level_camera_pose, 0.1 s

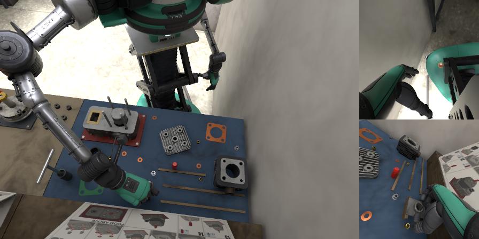R -84 700 112, 1 100 1, 93 0 -36, 23, tips 16 20 107, 17 73 107, 6 44 74, -10 40 66, -21 39 60. L 191 886 749, -48 76 44, -65 -65 40, 96, tips 15 12 123, 21 -106 124, 4 -106 125, -13 -107 122, -28 -104 102. Base. Camera 1522, 5 87 48, 100 -6 0
R479675278501600501593500464023t500500500i500500500m500500500r500500500l500500500 L548722437452576544435435540096t500500500i500500500m500500500r500500500l500500500 B500500500

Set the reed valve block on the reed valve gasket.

R479677278501600501593500464023t500500499r499500500
